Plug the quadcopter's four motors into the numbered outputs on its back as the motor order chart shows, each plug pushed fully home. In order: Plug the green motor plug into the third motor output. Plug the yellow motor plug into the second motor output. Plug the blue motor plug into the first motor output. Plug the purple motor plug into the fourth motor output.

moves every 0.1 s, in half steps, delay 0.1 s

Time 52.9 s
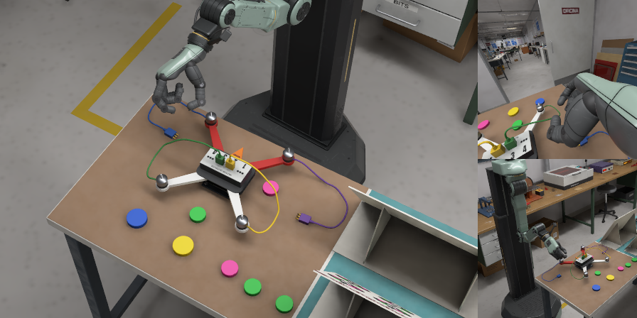C555 R470876547514572432405489470014t522533628i523580631m508552590r487548580e540886651

R456554531518460504500
R460560529519456506500
R463562528518458504500
R469564526518462504500
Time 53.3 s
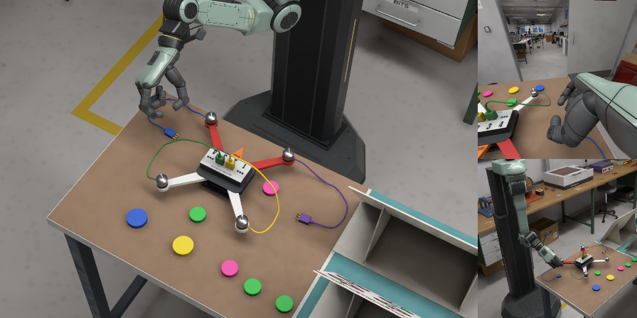C555 R462888554530580449419493441014t522533628i523580631m508552590r487548580e532886644

R475562524516466503500
R480554520512472504500
R486542516508482504500
R493530511
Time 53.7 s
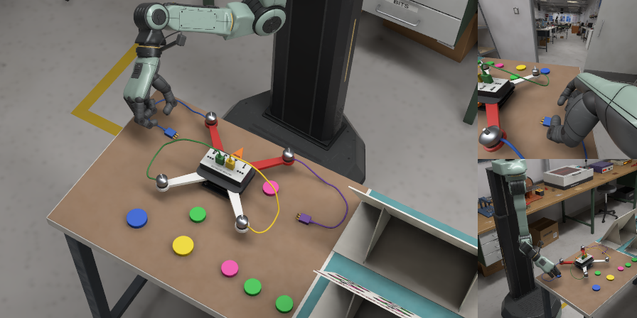C555 R456902560540586467438499422014t522533628i523580631m508552590r487548580e522885641

R495516508503500501500
R497506503
hold
hold
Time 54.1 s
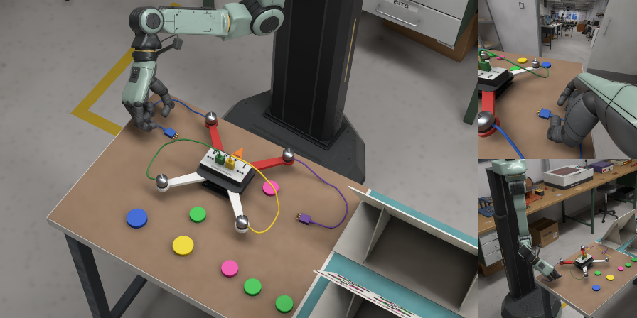C555 R455906562540587470440500420014t522533628i523580631m508552590r487548580e521885641

hold
hold
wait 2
R509508495
R516516492t500502500i500498500
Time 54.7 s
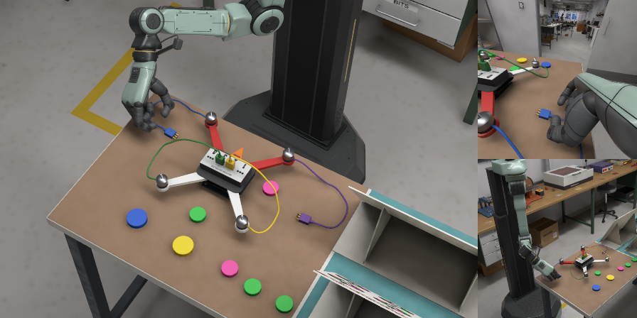C555 R455906562540587470440500420014t522533628i523580631m508552590r487548580e521885641

R517520494t500505500i500495500
R513520495
R509518495i501495500
R503516497i501495500
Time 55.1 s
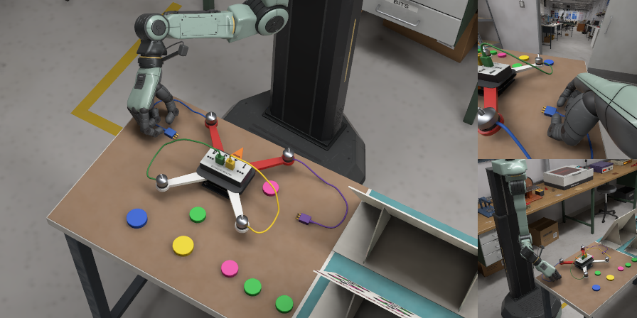C555 R459910560540587470440500420008t522537629i523576631m508552590r487548580e524885642

R500510500500498500500t500501500i501495500
R500504500t500502500i500499500
Rt500499500i500498499
R500502500t500502499i500496498m500500498r500500498
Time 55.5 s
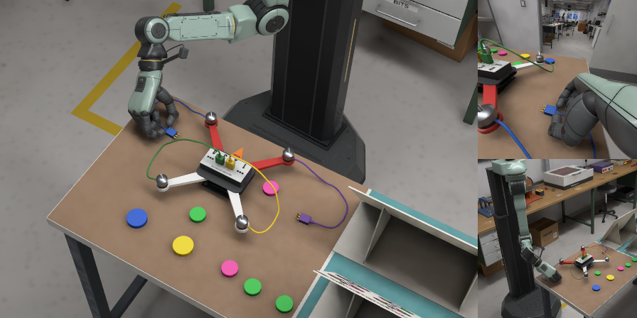C555 R459912560540587471441500420005t522538629i524572631m508552590r487548580e525885642

Rm500500496r500500497
Rt501504499i501496499r500500496
Rt501505498m500500496r500500497
Ri501495498m500500496r500501497
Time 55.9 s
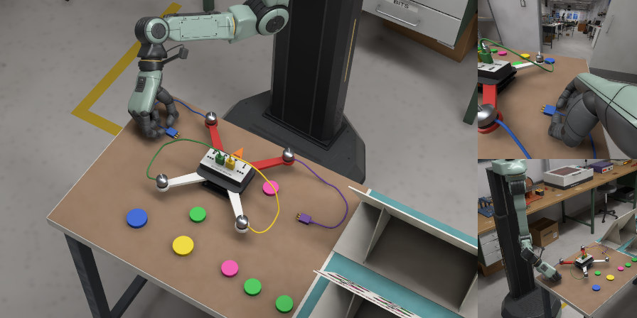C555 R459912560540587471441500420005t522537629i524571631m508552586r487548576e525885642

Rt501506497i501494497r500501497
Rt501507497i501493497m500500497r500501497
hold
Rt501508497i501492497m500501497r500501497
Rt501509496m500501497
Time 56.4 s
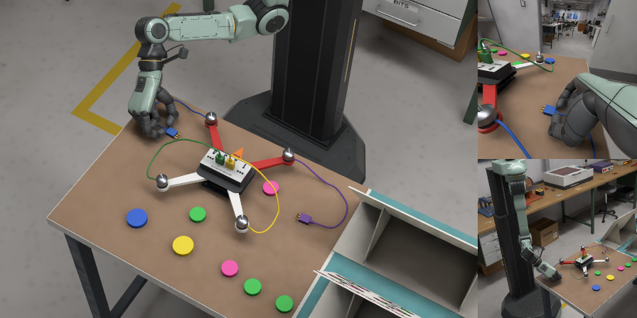C555 R459912560540587470441500420005t522537629i524571631m508553581r487550572e525885642

hold
Rt501510495i502491495m500500498r500501498
R502500499
R504490499498494507500t501511495i502490495m500500498r500501498
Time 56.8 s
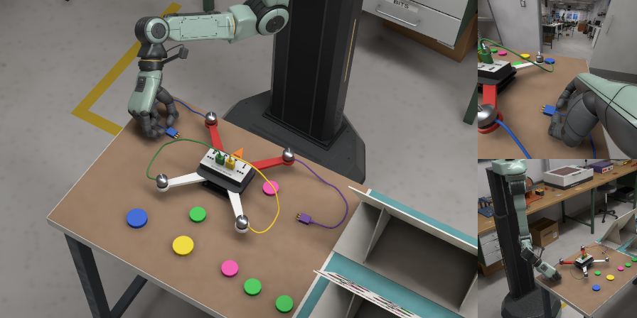C555 R459912560540587470441500420005t522538629i524570631m508553578r487551569e525885642

R504474499495488517500
R508456499492480526500
R516440496491476533500
R526430490490472538500
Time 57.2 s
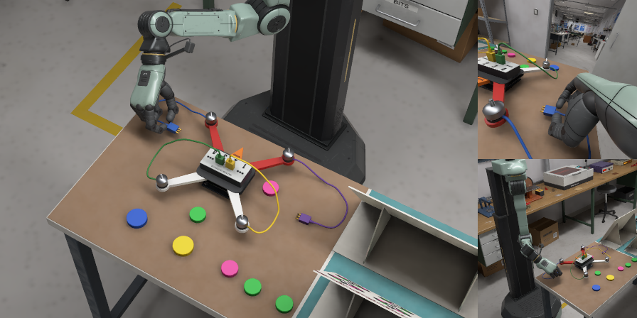C555 R460905560530591471451489414005t522538629i524570631m508553576r487552568e526885642

R538428486490470538500
R547432483490470538500
R553436481490470538500
R558444477488470538500
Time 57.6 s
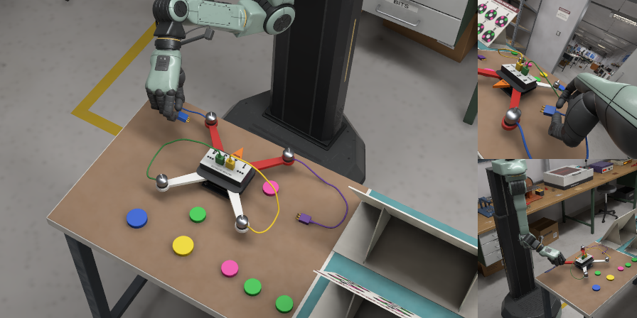C555 R468890556508595469477471407005t522538629i524570631m508553576r487552568e529886643

R563452473489468540500
R568460469488468538500
R570470464488470538500
R571482461488470538500
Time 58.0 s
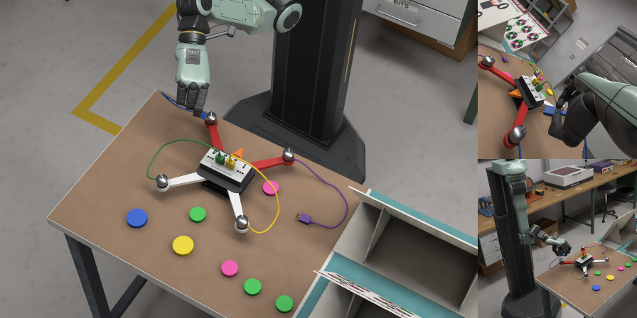C555 R481879549486591461510463408005t522538629i524570631m508553576r487552568e534886645

R572494459490470538500
R571502455488470538500
R568512454488468538500
R564518449488468538500
